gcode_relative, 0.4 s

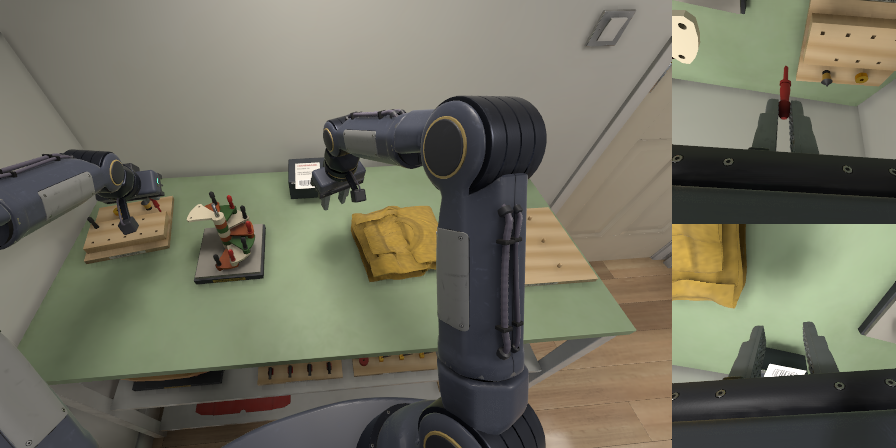R 591 -164 160, 22 6 -97, -23 97 1, 36. L 685 249 197, 59 -2 -81, 4 100 0, 10. Base. Head -15 49. Camera 49 -20 728, 63 -17 -76, -27 -96 0

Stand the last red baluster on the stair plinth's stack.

T1 G91 G1 X-12.8 Y-107.7 Z-21.3 A-0.6 B2.2 C-31.2 S36.1
T2 G91 G1 X-19.3 Y-80.4 Z28.5 A0.0 B0.0 C0.0 S0.7
